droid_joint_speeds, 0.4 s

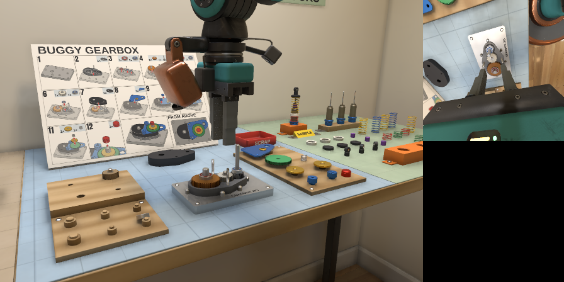R joints 2 -17 121 0 76 -70, 478 -11 909, 0 0 -100, -93 37 0, 32. Camera 132 411 1044, 64 -73 -26, -75 -66 0

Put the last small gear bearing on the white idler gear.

[-0.02, 0.02, -0.01, 0.21, 0.00, -0.70, 0.71]
